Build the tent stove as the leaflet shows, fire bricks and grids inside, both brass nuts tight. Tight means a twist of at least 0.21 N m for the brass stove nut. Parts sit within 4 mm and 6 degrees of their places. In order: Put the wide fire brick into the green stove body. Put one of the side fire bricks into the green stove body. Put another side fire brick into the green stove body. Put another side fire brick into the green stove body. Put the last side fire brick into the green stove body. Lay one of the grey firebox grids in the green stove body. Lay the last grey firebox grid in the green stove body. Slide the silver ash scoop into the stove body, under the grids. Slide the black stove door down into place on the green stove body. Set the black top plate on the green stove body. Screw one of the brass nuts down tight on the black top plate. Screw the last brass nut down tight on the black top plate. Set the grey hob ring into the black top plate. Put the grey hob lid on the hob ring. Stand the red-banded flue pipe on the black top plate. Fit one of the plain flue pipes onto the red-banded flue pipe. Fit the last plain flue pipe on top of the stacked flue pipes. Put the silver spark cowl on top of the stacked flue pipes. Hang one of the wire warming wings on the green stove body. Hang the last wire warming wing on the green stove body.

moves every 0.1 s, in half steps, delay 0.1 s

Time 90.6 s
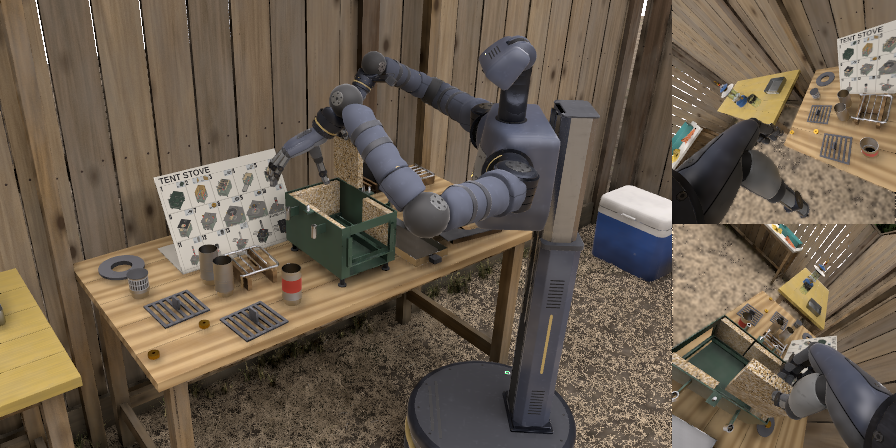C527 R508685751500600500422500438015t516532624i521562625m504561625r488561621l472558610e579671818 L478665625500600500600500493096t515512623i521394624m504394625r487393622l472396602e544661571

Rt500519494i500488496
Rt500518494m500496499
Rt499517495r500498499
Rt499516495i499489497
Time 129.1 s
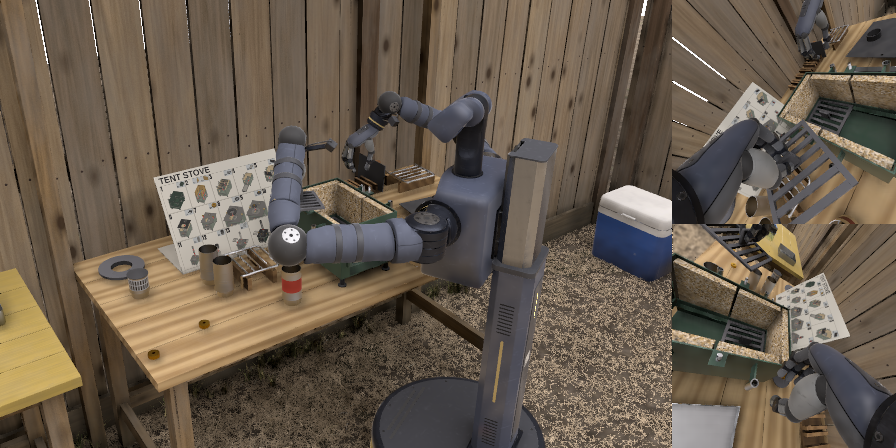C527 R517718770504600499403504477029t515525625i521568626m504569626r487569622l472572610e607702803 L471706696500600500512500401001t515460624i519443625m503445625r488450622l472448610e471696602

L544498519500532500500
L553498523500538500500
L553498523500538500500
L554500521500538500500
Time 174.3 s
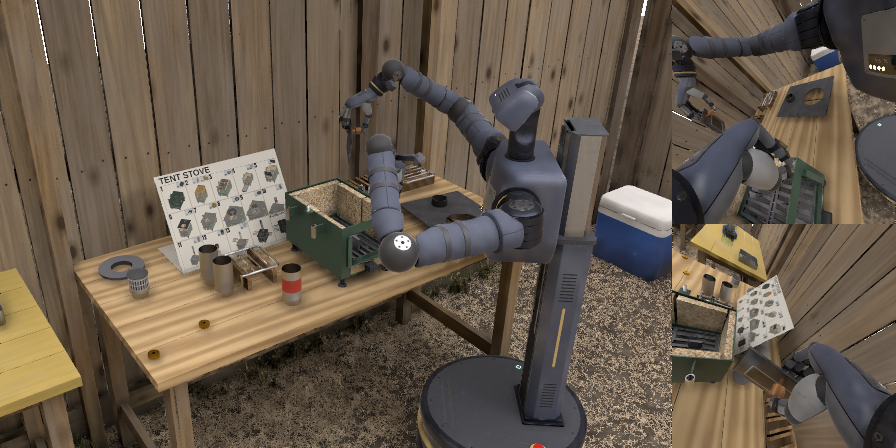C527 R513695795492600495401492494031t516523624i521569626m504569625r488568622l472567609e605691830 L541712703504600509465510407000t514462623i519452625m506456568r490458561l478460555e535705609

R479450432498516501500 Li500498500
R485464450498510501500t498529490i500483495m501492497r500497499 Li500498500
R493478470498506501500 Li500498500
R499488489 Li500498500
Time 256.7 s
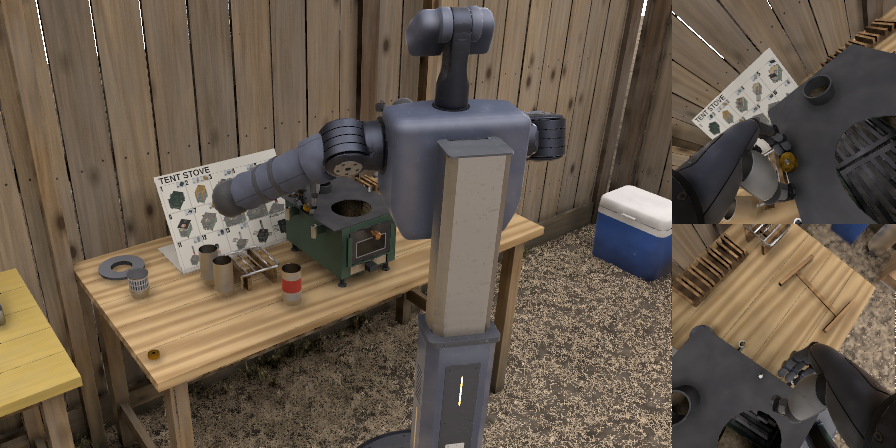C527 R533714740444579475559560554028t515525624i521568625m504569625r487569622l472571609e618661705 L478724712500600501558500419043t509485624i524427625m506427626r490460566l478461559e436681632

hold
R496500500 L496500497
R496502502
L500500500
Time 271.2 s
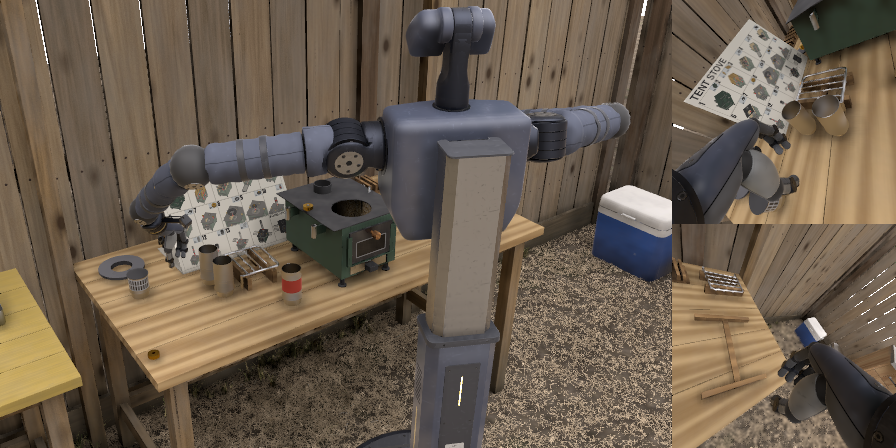C527 R618714751499600501536500593028t515525624i521568625m504569625r487569622l472571609e674648682 L388744667500600500476500403040t515481625i524426625m506426625r490460566l479461559e421647599

L491508480
L491508480500498500500
L491508480500496500500
L492510473500496500500
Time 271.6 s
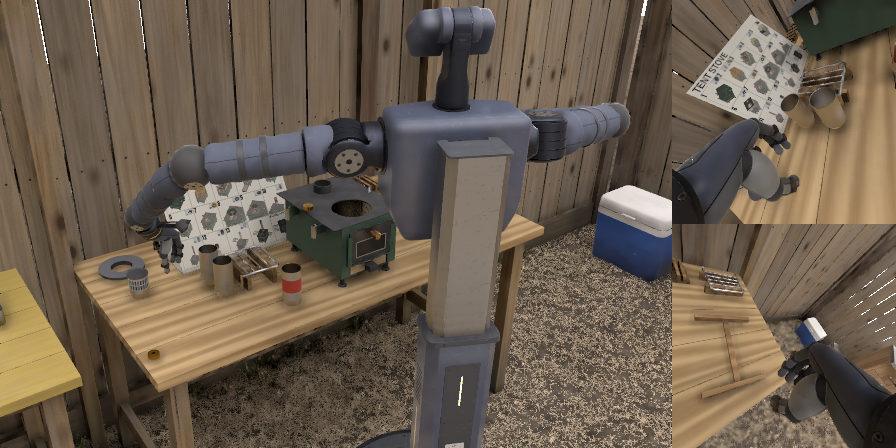C527 R617714751499600501536500593028t515525624i521568625m504569625r487569622l472571609e674648682 L386745663500600500478500402040t515481625i524426625m506426625r490460566l479461559e421647598

L492510469500496500500
L488510466500494500500
L488510466
L490510469500496500500
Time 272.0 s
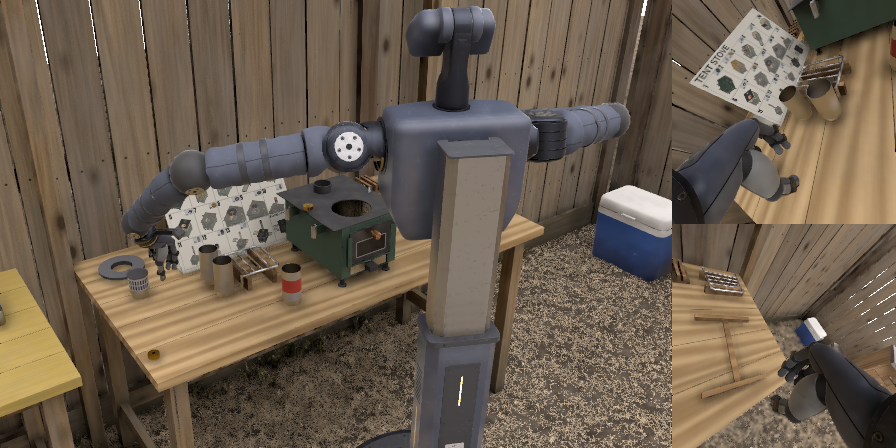C527 R617714751499600501536500593028t515525624i521568625m504569625r487569622l472571609e674648682 L384748657500600500482500402040t515481625i524426625m506426625r490460566l479461559e422648595

L491510471500494500500
L488518452500492500500
L483526422500488500500e518532445
L485532399500486500500e528546425
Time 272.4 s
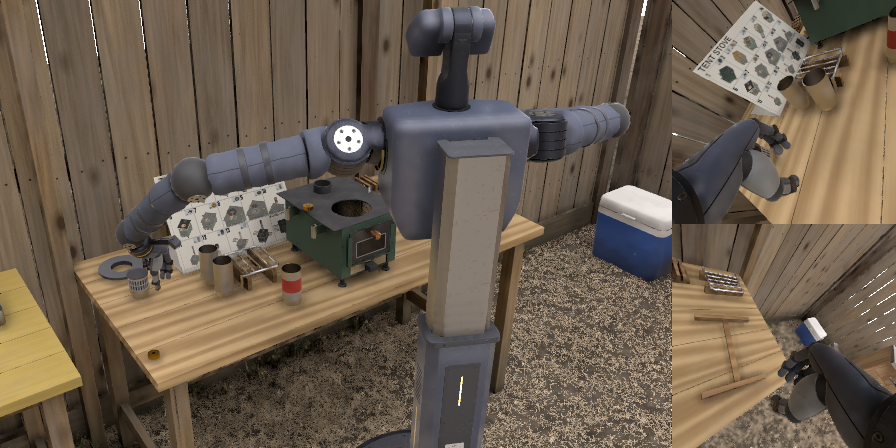C527 R617714751499600501536500593028t515525624i521568625m504569625r487569622l472571609e674648682 L382751648500600500487500401040t515481625i524426625m506426625r490460566l479461559e423651590

L489532392501484502500e537548418
L497532395501484502500e541548423
L505534398500486500500e547550431
R501500502 L510532404500486500500e551550436
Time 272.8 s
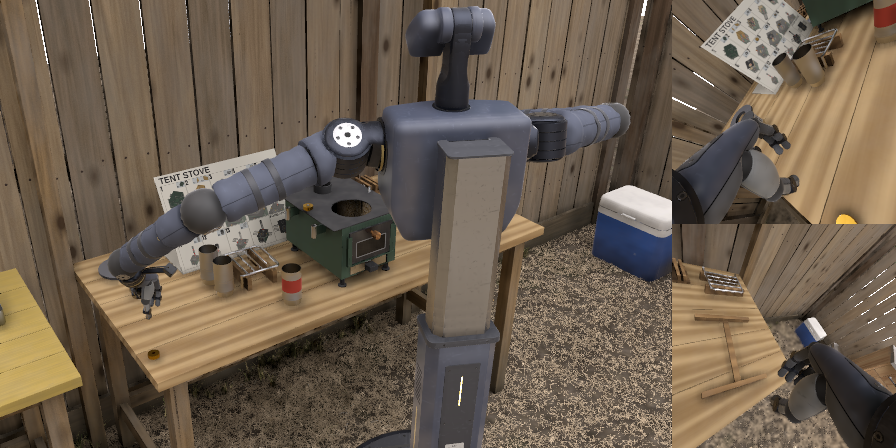C527 R617714751499600501535500593028t515525624i521568625m504569625r487569622l472571609e674648682 L380758624500600501498501400040t515481625i524426625m506426625r490460566l479461559e431661574

L513530412500486500500e553548444
L515526424500488500500e547540455
L515520447500492500500e537530471
L509512472500496500500e522518485
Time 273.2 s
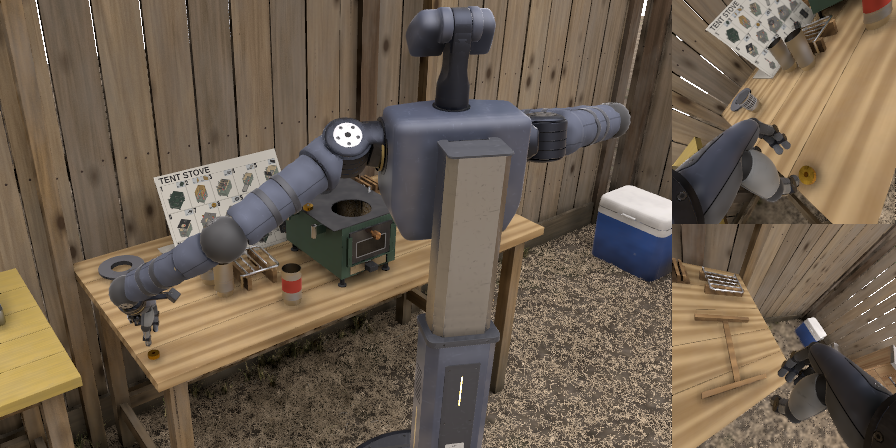C527 R617714751499600501536500593028t515525624i521568625m504569625r487569622l472571609e674648682 L383764607500600501508501400040t515481625i524426625m506426625r490460566l479461559e442671561

L502504490e509508496
hold
hold
hold
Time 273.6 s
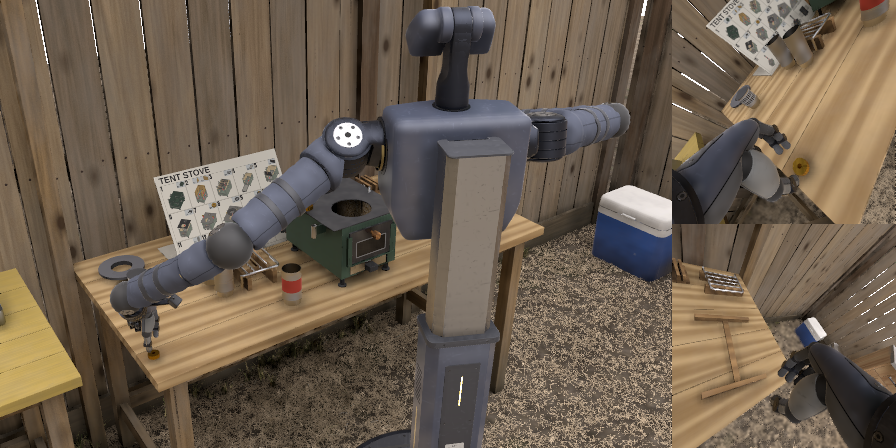C527 R617714751499600501536500593028t515525624i521568625m504569625r487569622l472571609e674648682 L384765604500600501509501400040t515481625i524426625m506426625r490460566l479461559e445673560

hold
hold
L501500502
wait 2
L500504500
L503522501499498498500
L504540500497498499500
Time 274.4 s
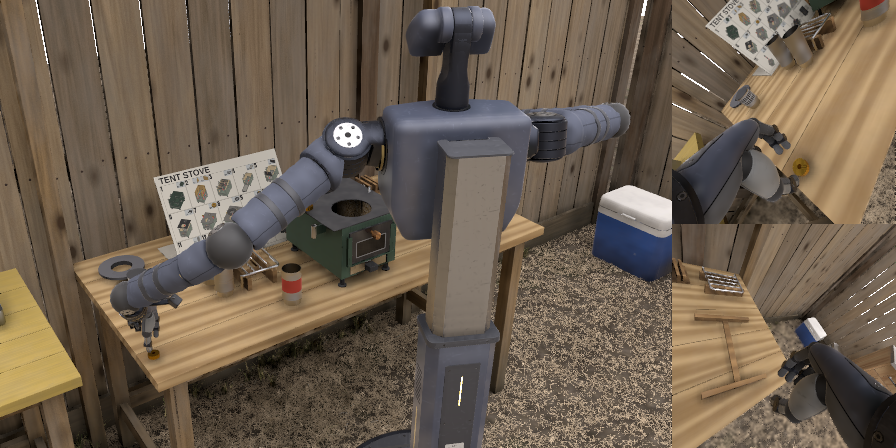C527 R617714751499600501536500593028t515525624i521568625m504569625r487569622l472571609e674648682 L384765605500600501509501400040t515481625i524426625m506426625r490460566l479461559e445673560

L502544499
L500538500
L500522500
L502508499
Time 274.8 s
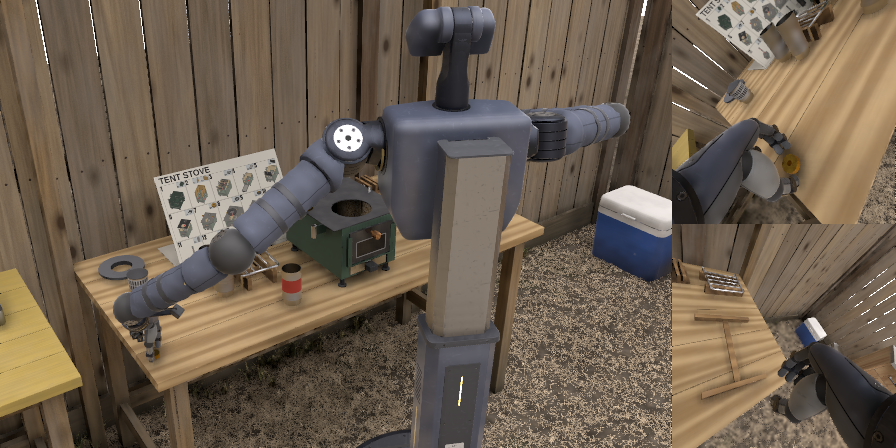C527 R617714751499600501535500593028t515525624i521568625m504569625r487569622l472571609e674648682 L384774604500600500510500400040t515481625i524426625m506426625r490460566l479461559e445680565

hold
hold
Lt500495500i500505500m500504500
Lt500488500i500512500m500512500
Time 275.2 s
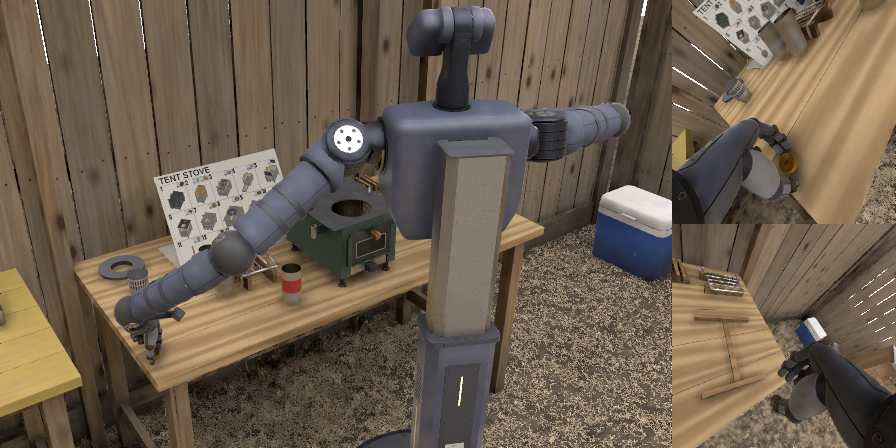C527 R618714751499600501536500593028t515525624i521568625m504569625r487569622l472571609e674648682 L385775604500600500510500400040t515481625i524426625m506426625r490460566l479461559e445681565

Lt500488500i500512500m500512500
Lt500497500i500503500m500502500
Lt501489496i499504498m499504497r500500499l500500499
Lt503474491i498511496m499510495r500500497l500500498
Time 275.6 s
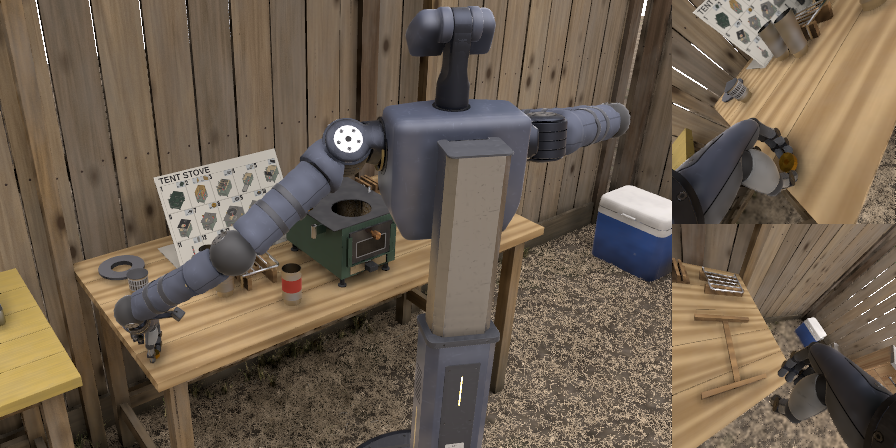C527 R617714751499600501536500593028t515525624i521568625m504569625r487569622l472571609e674648682 L385775604500600500510500400024t515474625i524435626m507435626r490460566l479461559e445681565

Lt504463484i497518493m499517492l501500497
Lt504466485i497519493r500500497
L500496500t504466485i497520493m500518493r500500497l501499498
L500478500l500500498
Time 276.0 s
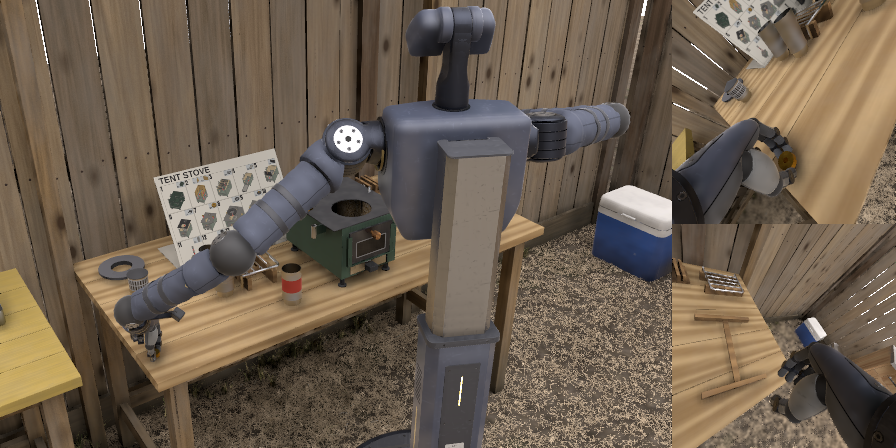C527 R617714751499600501536500593028t515525624i521568625m504569625r487569622l472571609e674648682 L384775604500600500510500400020t516469624i524434625m505435625r491460563l479461556e445681565

L499460507t503466485r500500497l500500498
L503454539500506500500e484460485
L506456573500510500500t502465484m499516492r500500497l500499498e473462504
L506458597500514500500e467468520
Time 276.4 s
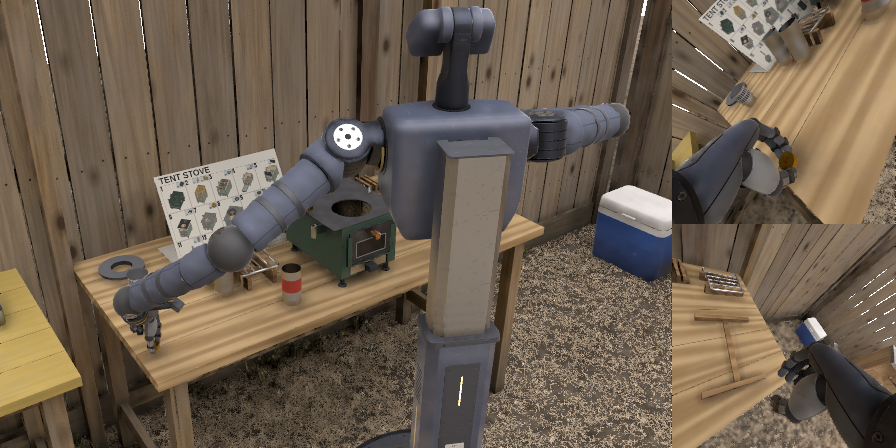C527 R617714751499600501535500593028t515525624i521568625m504569625r487569622l472571609e674648682 L385768608500600500508500400020t516470624i524435625m507436625r491460560l479460554e444675562

L505460604500514500500e464476532
L508462607502514499500r499499499l500499498e465476539
L514462604500516500500e463476544
L518460604500516500500e466474545
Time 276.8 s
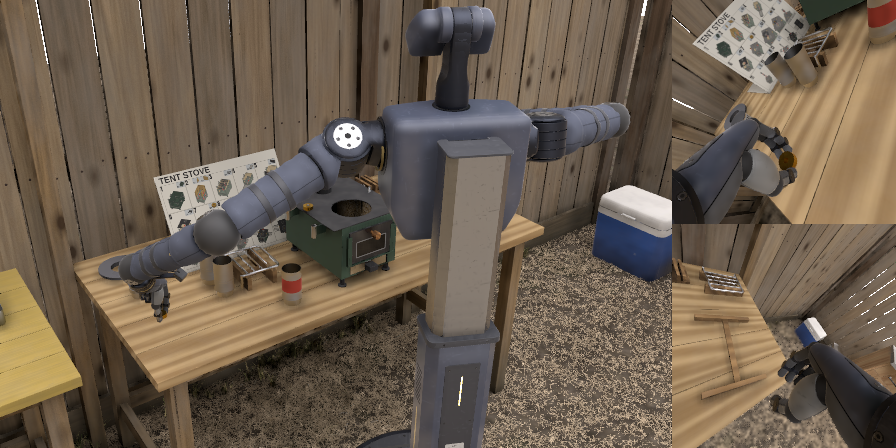C527 R617714751499600501536500593028t515525624i521568625m504569625r487569622l472571609e674648682 L386760629500600500498500400020t516470624i524435625m506436625r490460558l479459552e437669568

L520460603500514500500t501466484r500499499e466476549
L526460603502514499500e469474550
L530462601500514500500
L536462600500514500500r500498499
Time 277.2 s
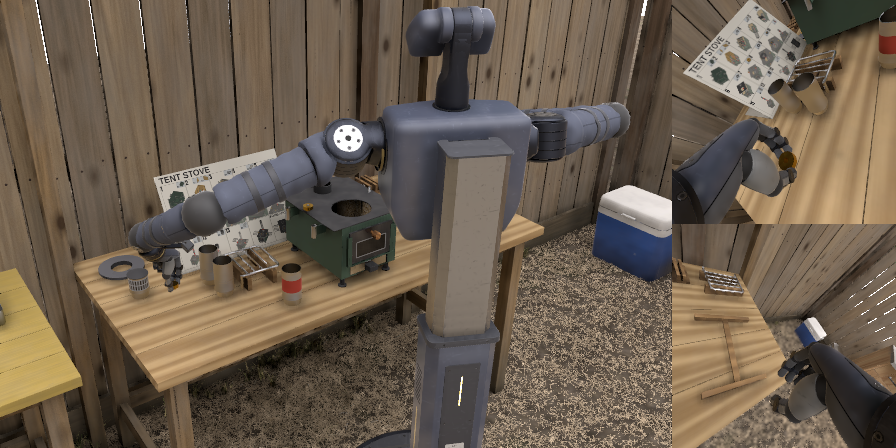C527 R617714751499600501536500593028t515525624i521568625m504569625r487569622l472571609e674648682 L390751652500600500487500401020t515470624i524435625m506436625r490459556l478458551e429663578

L542462597502516499500
L545460596502516499500
L549460594500514500500
L554462590500514500500
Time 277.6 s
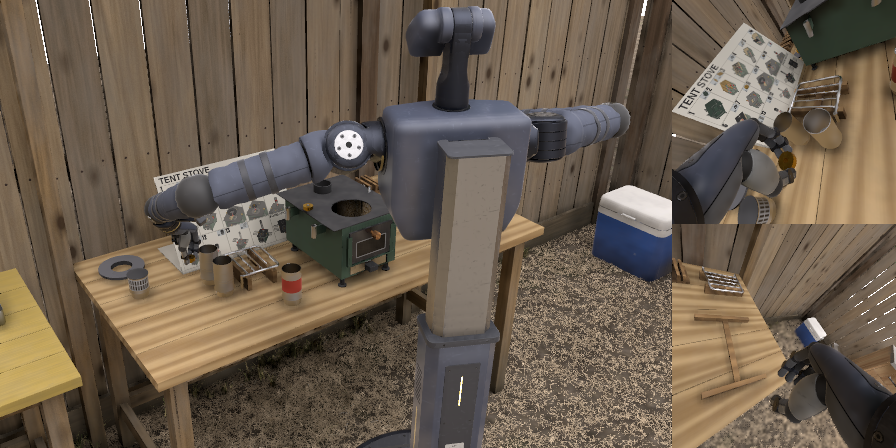C527 R617714751499600501536500593028t515525624i521568625m504569625r487569622l472571609e674648682 L399743673500600499475500403020t515470624i524435625m506435625r490457556l478458551e424659590

L558462590503514501500
L563460587502514499500
L566460584502514499500
L570460582502514499500
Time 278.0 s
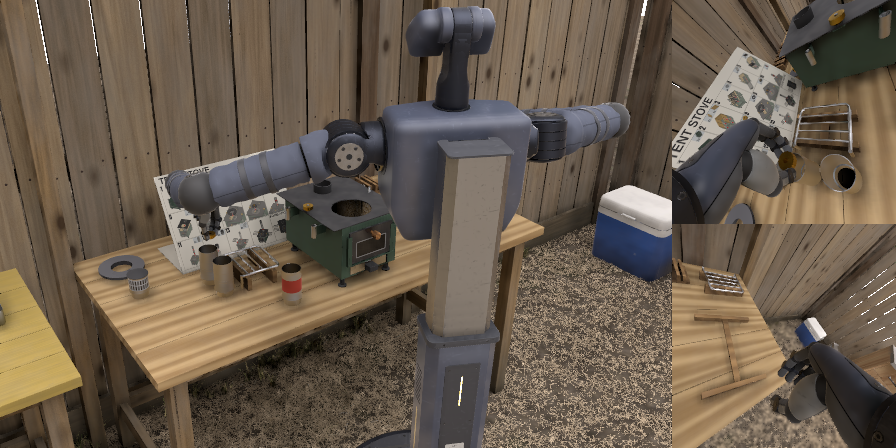C527 R617714751499600501536500593028t515525624i521568625m504569625r487569622l472571609e674648682 L411735692500600499465499406020t515470624i524435625m506435625r490457556l478458551e424663600

L573462580500514500500
L574462578500514500500
L575462575503514501500
L580462571503514501500
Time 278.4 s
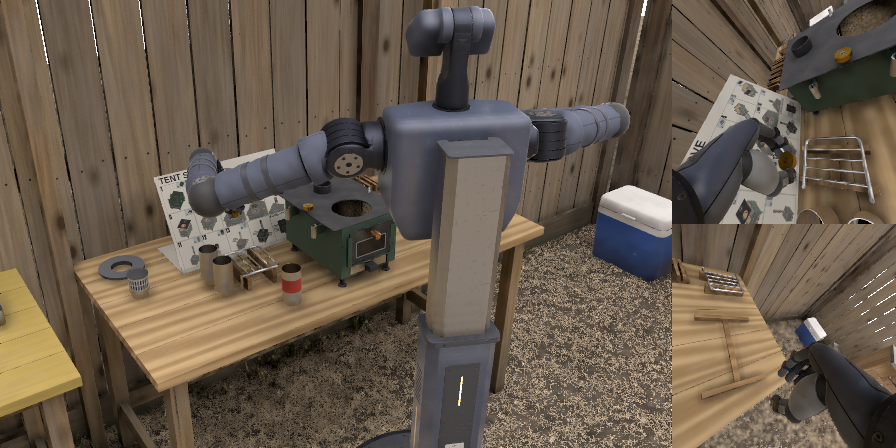C527 R617714751499600501536500593028t515525624i521568625m504569625r487569622l472571609e674648682 L426727710500600499455499410020t515470624i524435625m506435625r490457556l478458551e427671613

L585464564500514500500
L589466557500514500500
L594468553502514499500
L597470547502514499500
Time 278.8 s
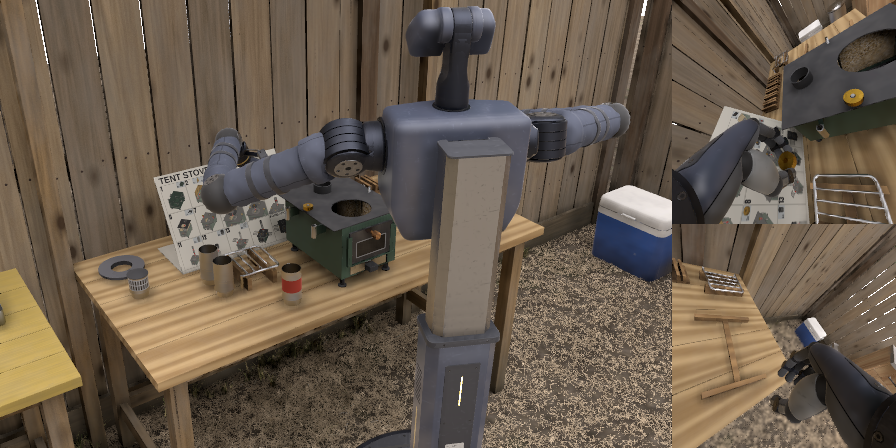C527 R617714751499600501536500593028t515525624i521568625m504569625r487569622l472571609e674648682 L444720724499600500446499416020t515470624i524435625m506435625r490457556l478458551e431676627

L602472542500516500500
L603474540500516500500e530502563
L603476540500514500500
L603480535500514500500
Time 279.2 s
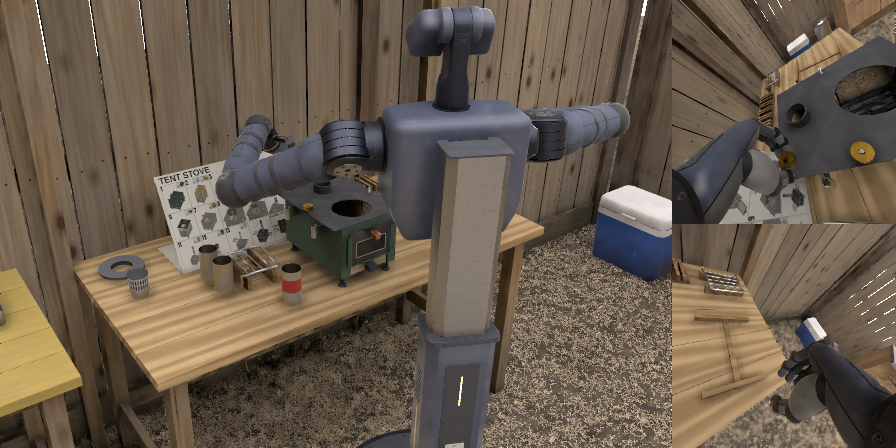C527 R617714751499600501536500593028t515525624i521568625m504569625r487569622l472571609e674648682 L466714734499600500437499422020t515470624i524435625m506435625r490457556l478458551e438678640

L606486532499514498500
L608492526500514500500
L611500520502514499500
L611508514502514499500
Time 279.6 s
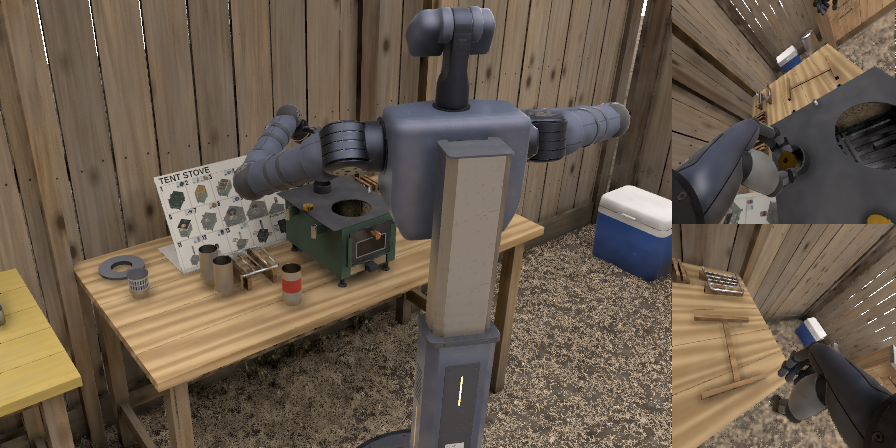C527 R617714751499600501536500593028t515525624i521568625m504569625r487569622l472571609e674648682 L489711742499600499429499430020t515470624i524435625m506435625r490457556l478458551e447679653

L607516507500514500500
L603518502500514500500t501467485
L595518499502512499500
L574516498502508499500
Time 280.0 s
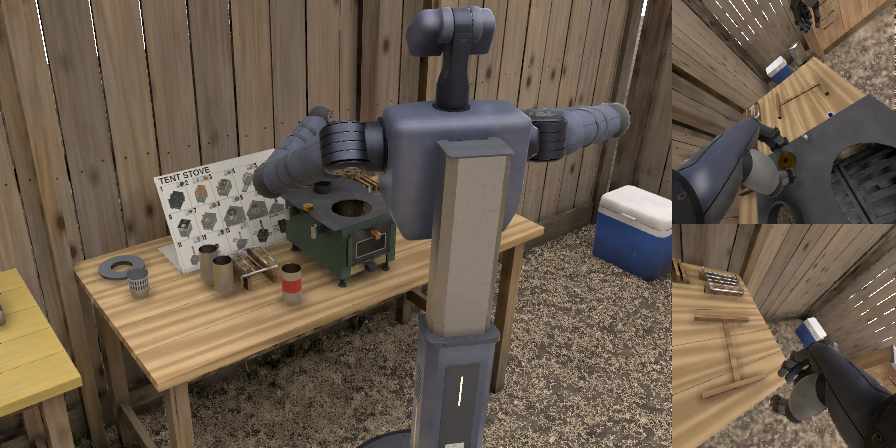C527 R617714751499600501536500593028t515525624i521568625m504569625r487569622l472571609e674648682 L512714744499600499422499438020t514470624i524435625m506435625r490457556l478458551e458682662

L549512497500506500500
L523506498
L508500498499502498500t505467485m499518492
L500500500
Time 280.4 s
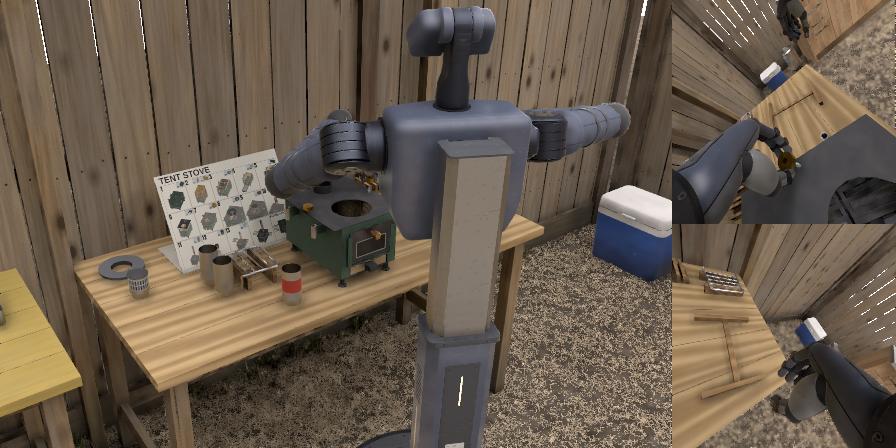C527 R618714751499600501536500593028t515525624i521568625m504569625r487569622l472571609e674648682 L524716744499600500419499441020t512470623i524435625m506435625r490457556l478458551e464684665

hold
hold
L498506501t506467485
L498514501502500499500
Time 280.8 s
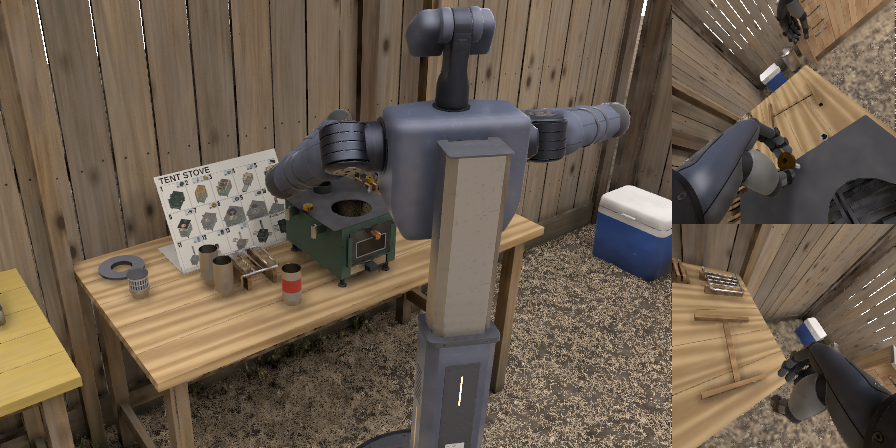C527 R617714751499600501535500593028t515525624i521568625m504569625r487569622l472571609e674648682 L524716744500600500419500442019t512470623i524435625m505435625r490457556l478458551e464684665

L497518499
L497516499
L501512502
L504506503
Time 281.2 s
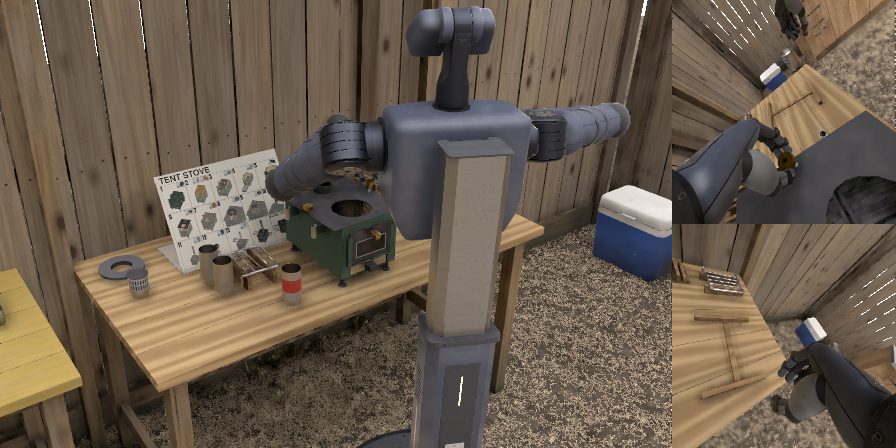C527 R617714751499600501536500593028t515525624i521568625m504569625r487569622l472571609e674648682 L523720744500600500419500442019t513470624i524435625m505435625r490457556l478458551e465685664

L501502502
L496500502
L496500500
L495500498
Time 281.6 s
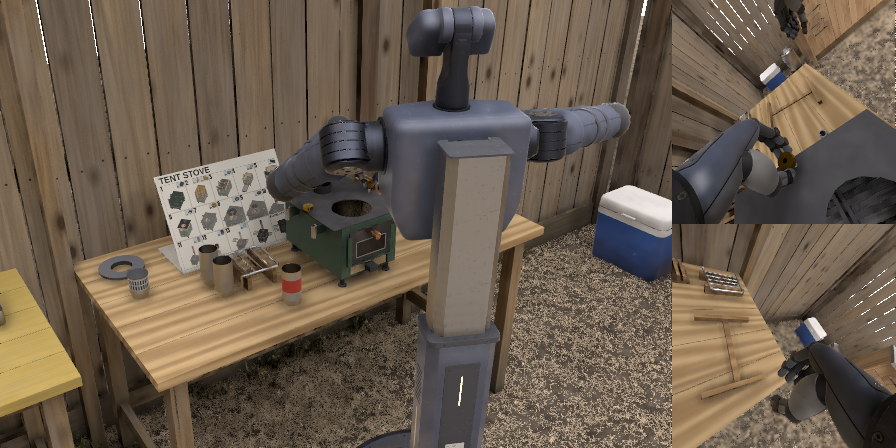C527 R618714751499600501536500593028t515525624i521568625m504569625r487569622l472571609e674648682 L524721744500600500419500442019t513470624i524435625m505435625r490457556l478458551e465686664

L496500495
L497500495
L500500496t505467486i497520493
L503502496
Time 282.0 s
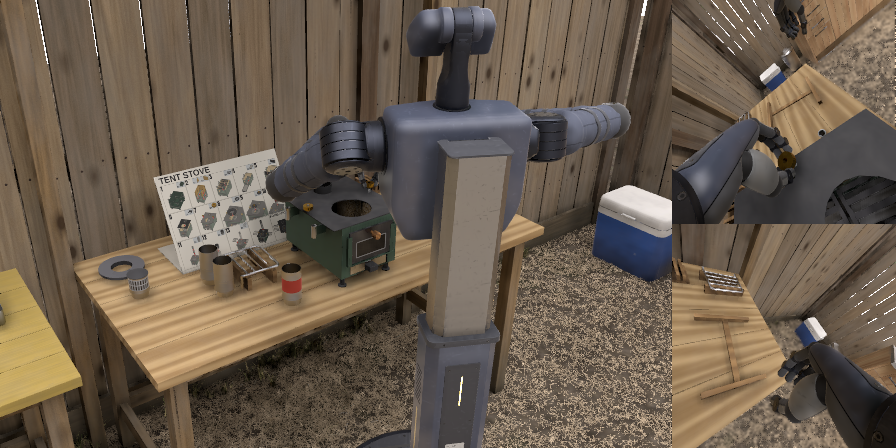C527 R618714751499600501536500593028t515525624i521568625m504569625r487569622l472571609e674648682 L524721744500600501419501442019t514469623i524435625m505435625r490457556l478458551e465686664

L504502498
L503502501
L500508500
L497514499
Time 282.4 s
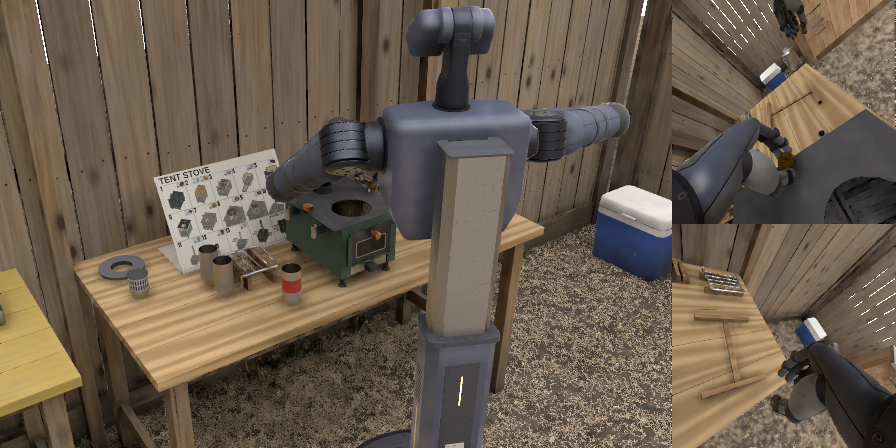C527 R617714751499600501535500593028t515525624i521568625m504569625r487569622l472571609e674648682 L524721744500600500419500442019t514470624i523435625m505435625r490457556l478458551e465686664

hold
hold
hold
hold
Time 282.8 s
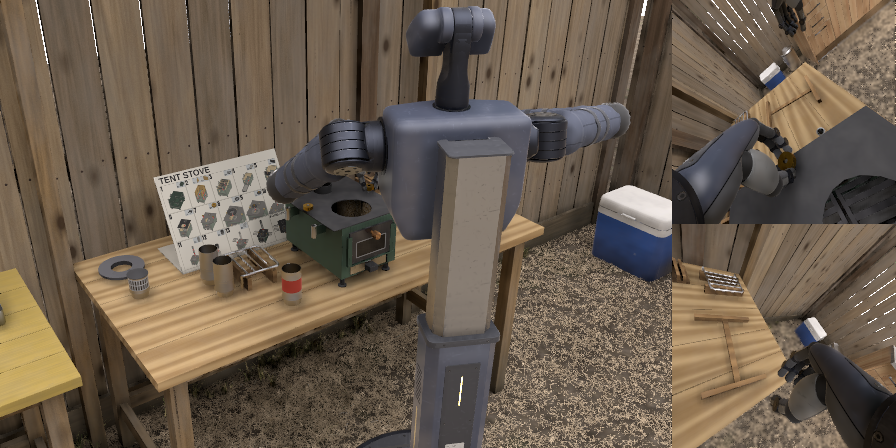C527 R618714751499600501536500593028t515525624i521568625m504569625r487569622l472571609e674648682 L524723744500600500419500442019t515470624i523435625m505435625r490457556l478458551e465687663

L499500498t501483495i499510497m501509497
L500500500t500501500i500501500m500501500
Lt500501500i500498500m500499500
L500498500501500502500t500502500i499497500m499497500
L500498500501492502500t500502500i499496500m500496500
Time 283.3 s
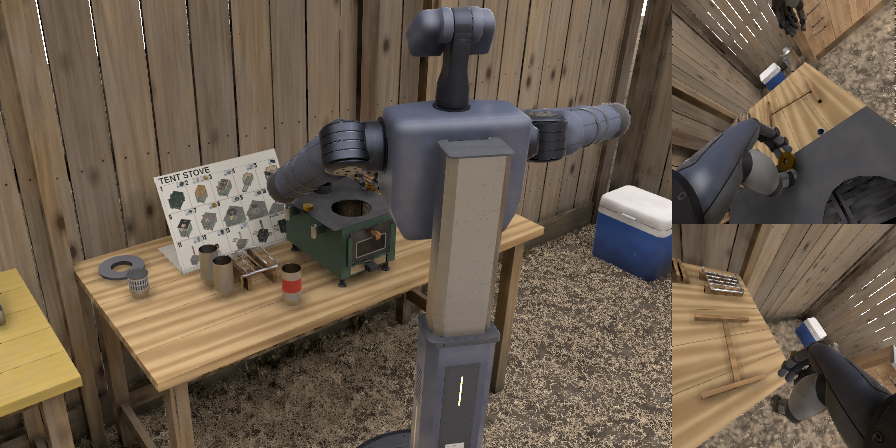C527 R618714751499600501536500593028t515525624i521568625m504569625r487569622l472571609e674648682 L524723744500600500419500442024t515472624i524433626m505434625r490457556l478458551e465687663

L500500500500484500500t500508500i500493500m500492500r500501502l500501501
L500500500500474500500m501494500r500503503l501503503
L500500500500464500500t500505500i501497500m501497500r500502506l500502505
L500500500502454499500m501500500r500501504
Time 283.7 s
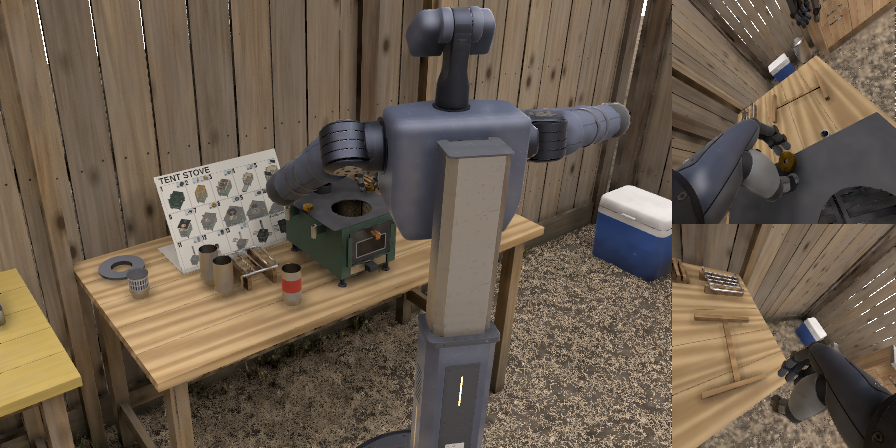C527 R617714751499600501535500593028t515525624i521568625m504569625r487569622l472571609e674648682 L524723744499600501428500430038t515479624i524426626m505426625r490459558l479461553e465688662

L500500500502446499500l500500502
L500500500500442500500r500500502l501500502
L503500501500440500500
L503500501500442500500r500500502
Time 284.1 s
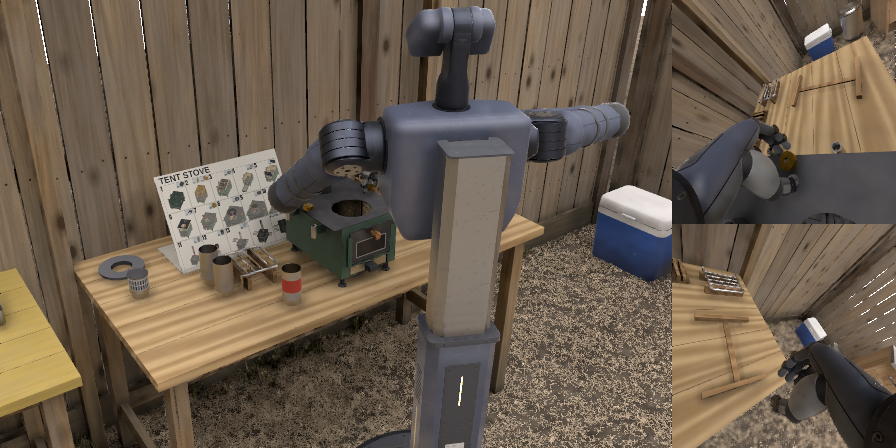C527 R617714751499600501536500593028t515525624i521568625m504569625r487569622l472571609e674648682 L524723744500600501462501408038t515480624i524426626m506427625r490460562l479461557e466692660

L503500501500446500500r500500502l500500502
L500502500500454500500r500500502
L500500500500462500500r500500502l500500502e520506506
L500500500500474500500
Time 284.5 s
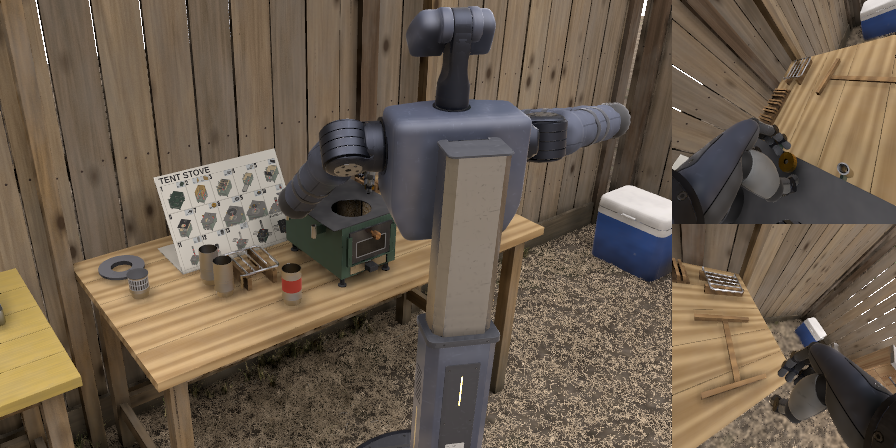C527 R618714751499600501536500593028t515525624i521568625m504569625r487569622l472571609e674648682 L524723745500600501498501400038t515480624i524426626m506427625r490460565l479461559e473696659

L501500502500482500500
L500498509507490501500
L499496516514498502500
L497496517516500501500
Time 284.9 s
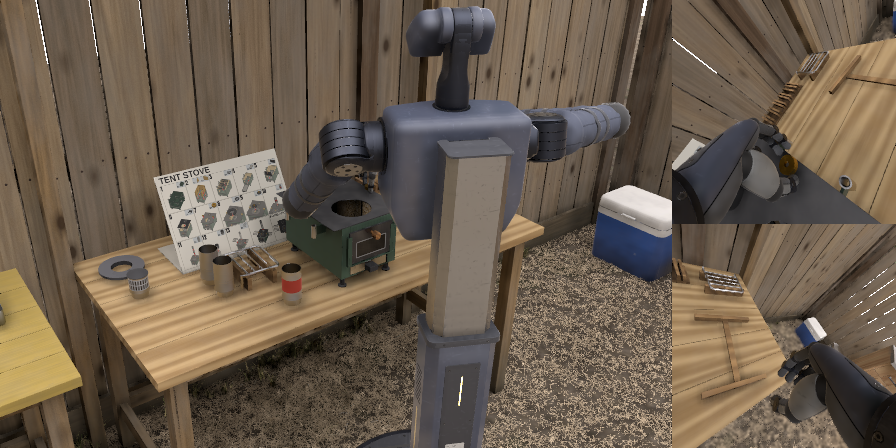C527 R618714751499600501535500593028t515525624i521568625m504569625r487569622l472571609e674648682 L524723746499600504510504401039t515480624i524426626m506427625r490460566l479461560e475696660

L494496516514500502500t501498500
L487498515509500500500t501494500
L480500514t501490500
L478502519t499487499
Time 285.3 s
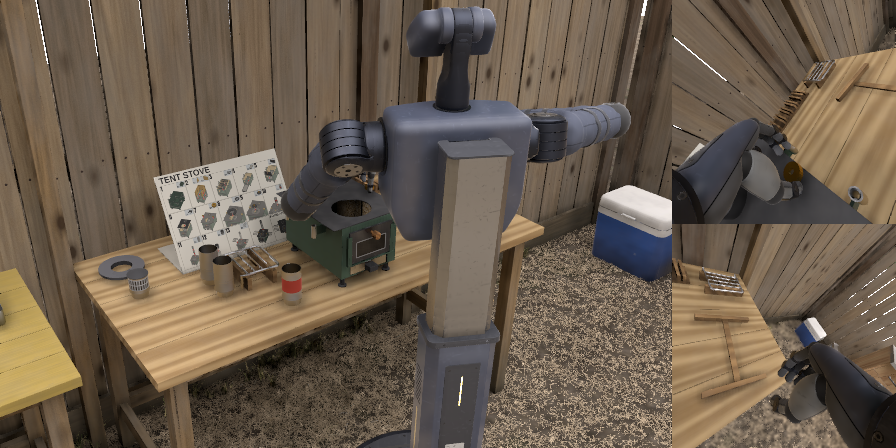C527 R618714751499600501536500593028t515525624i521568625m504569625r487569622l472571609e674648682 L523722749499599512510512401048t516490625i524426626m506427625r490460566l479461560e474697659

L481502525t499483499
L491500528t501481498
L506500526t504483498
L520498519t505490498
